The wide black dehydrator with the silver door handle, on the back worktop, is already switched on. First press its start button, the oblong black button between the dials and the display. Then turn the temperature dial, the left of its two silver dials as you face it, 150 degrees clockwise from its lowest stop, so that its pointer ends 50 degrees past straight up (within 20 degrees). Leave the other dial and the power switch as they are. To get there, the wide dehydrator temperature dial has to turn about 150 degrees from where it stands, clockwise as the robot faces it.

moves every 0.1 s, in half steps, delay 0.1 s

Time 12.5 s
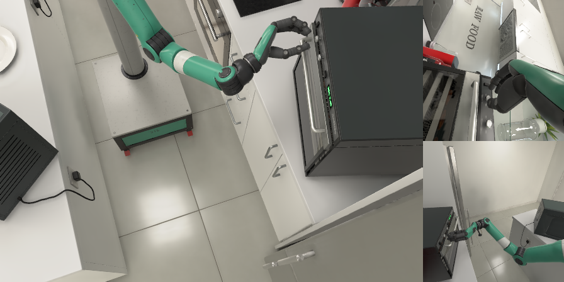C570 R571753427600500503497462593024t521536653i534580655m510580655

hold
hold
hold
hold
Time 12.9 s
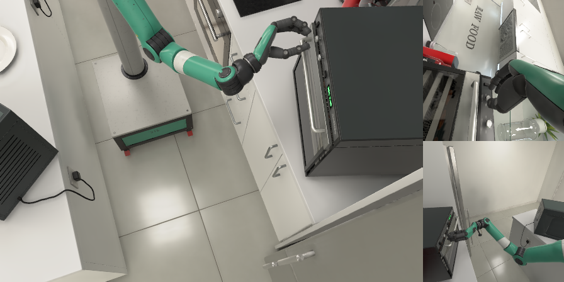C570 R571753427600500503497462593024t521536653i534580655m510580655

hold
hold
hold
hold
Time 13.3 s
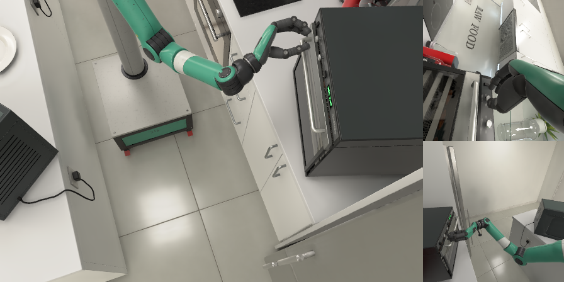C570 R571753427600500503497462593024t521536653i534580655m510580655

hold
hold
hold
hold
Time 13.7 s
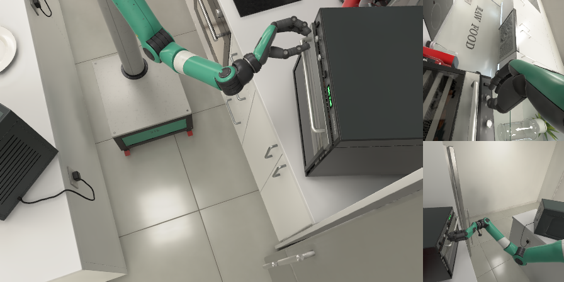C570 R571753427600500503497462593024t521536653i534580655m510580655

hold
hold
hold
hold
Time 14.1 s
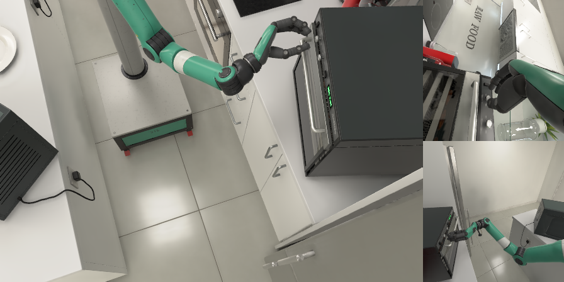C570 R571753427600500503497462593024t521536653i534580655m510580655

hold
R514500501
R529500502
R533500502
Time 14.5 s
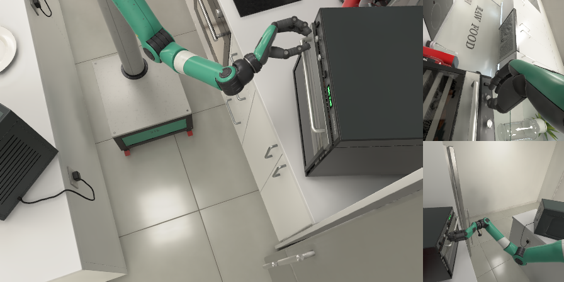C570 R573753427600500503497462593024t521536653i534580655m510580655

R527498500t500503500i500497500m500496500
R518498499t500506500i500494500m500494500
R512500501
Rt500505500i500494500m500494500
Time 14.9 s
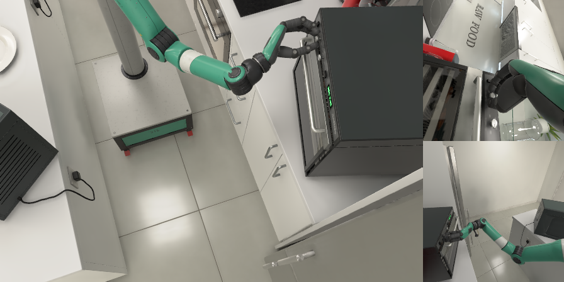C570 R578753427600500503497462593016t521540653i534576655m510576655

Rt500499500i500494500m500494500
Rt501499500i500494500m500494500
Ri500494500m499499499
Rt501502500i500497500m499497499
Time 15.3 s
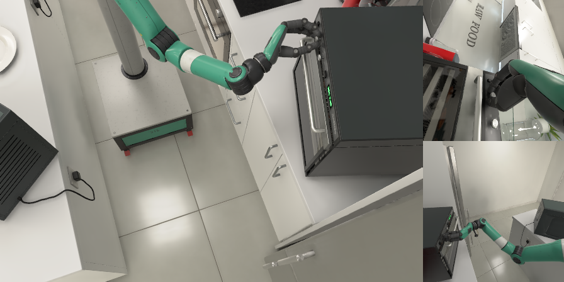C570 R578753428600500503497463593011t521539654i534570655m510571656

R503500500502500501500t501512497i499496498m499494497
R501500498513500500500t502522493i498492496m499489495
R501500498527500500500t503528490i497488495m499487494
R502498501542500501500t503523492i497489496m499489495
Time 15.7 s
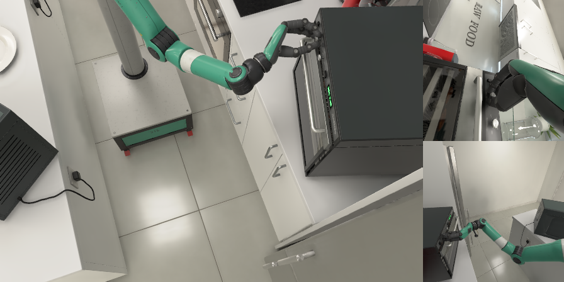C570 R578753427600500503497456590007t521541653i534568655m509569655

R502498501554500501500t503524492m499488495
R502498501564500501500t503525491i497489495m499488494
R502500501573500500500i497488495
R502500501576502499500
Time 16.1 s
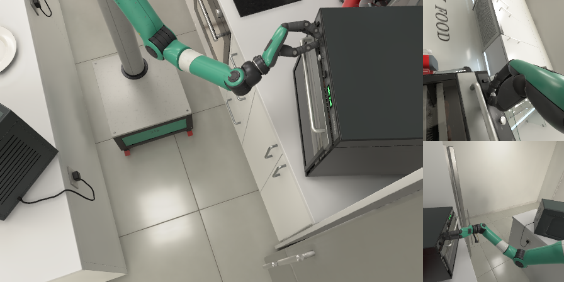C570 R578753427600501503498422562006t521542653i534568655m508569654

R502500501574502501500
R502500501574500501500
R502500501576500499500
R502500501574502501500
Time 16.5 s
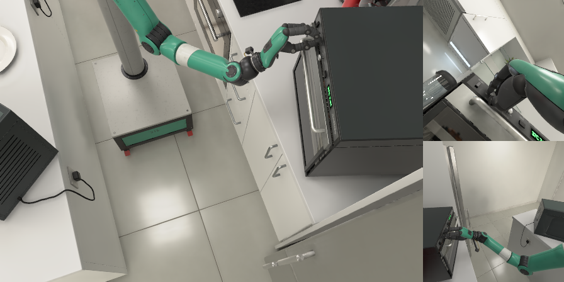C570 R578753427600500504500400509006t521542653i534568655m508569654

R502500501576502502500
R502500501576502502500
R502500501574502501500
R502500501574502501500
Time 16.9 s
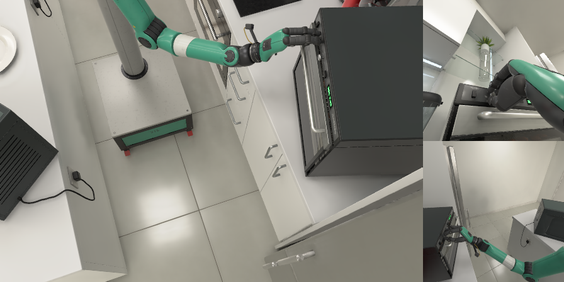C570 R578753427600500503502415447006t521542653i534568655m508569654

R502500501576500502500
R500498500576500502500
R500498500573502502500
R502500501569502502500
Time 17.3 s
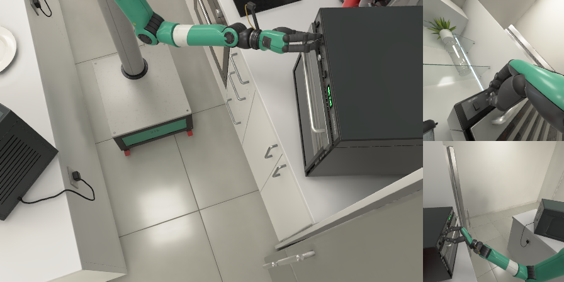C570 R578753427600500503503452412006t521543653i534569655m508569654

R502500501562500501500t502523492
R502500501546500502500
R502500501533500502500
R502500501519500502500
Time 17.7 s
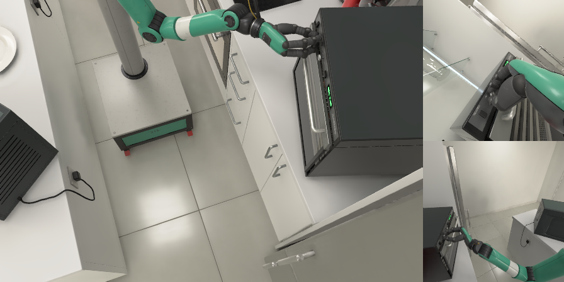C570 R578753427600500503503492400006t521543653i534569655m508569654

hold
hold
hold
hold
